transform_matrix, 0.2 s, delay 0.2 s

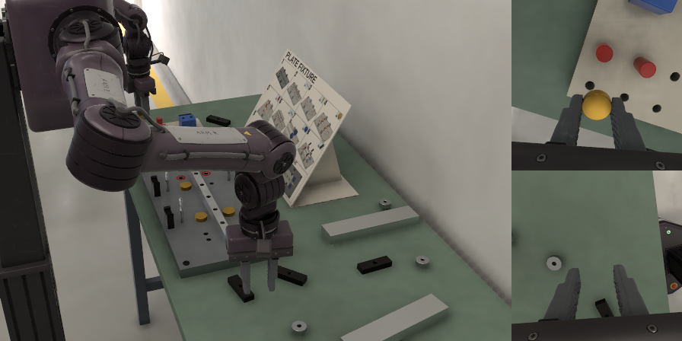R 297 -410 167, 0 0 -100, -99 17 0, 34. L 262 523 92, 1 1 -100, 27 -96 0, 28. Base. Camera -20 -1312 963, 28 82 -50, 95 -33 0
right matrix: -0.166 -0.986 -0.003 0.297 -0.986 0.166 -0.002 -0.410 0.003 0.002 -1.000 0.167; gripper: 0.034
left matrix: 0.964 0.266 0.011 0.262 0.266 -0.964 0.007 0.523 0.012 -0.004 -1.000 0.092; gripper: 0.028
base: 0.000 0.000 0.000

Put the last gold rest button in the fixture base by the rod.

right matrix: -0.166 -0.986 -0.003 0.298 -0.986 0.166 0.000 -0.411 0.001 0.003 -1.000 0.167
left matrix: 0.966 0.257 0.002 0.288 0.257 -0.966 0.005 0.435 0.003 -0.004 -1.000 0.107; gripper: 0.000
